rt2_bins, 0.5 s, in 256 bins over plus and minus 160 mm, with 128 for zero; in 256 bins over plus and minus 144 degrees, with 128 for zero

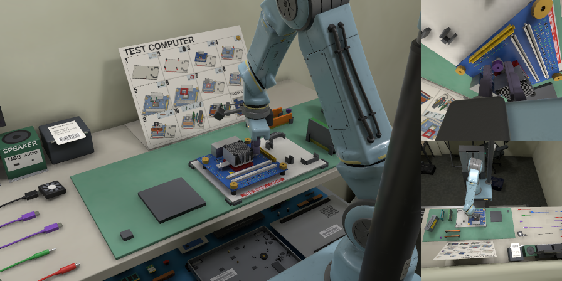R 470 -34 68, 0 0 -100, -88 47 0, 21. Base. Camera -257 564 625, 73 -46 -50, -55 -84 -2

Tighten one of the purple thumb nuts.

0 127 137 131 128 128 182 181 128 128 128
